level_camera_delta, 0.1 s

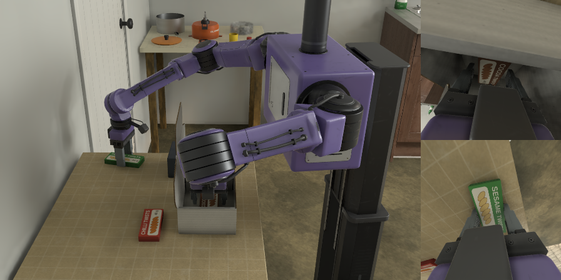R -296 801 1426, 0 100 0, 25 0 97, 54. L -6 774 1142, 2 88 47, -100 0 3, 72. Base. Camera 816, 0 46 89, 100 0 0

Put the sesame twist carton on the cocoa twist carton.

R500497500500500500498 L500497500500500500500 B500500500
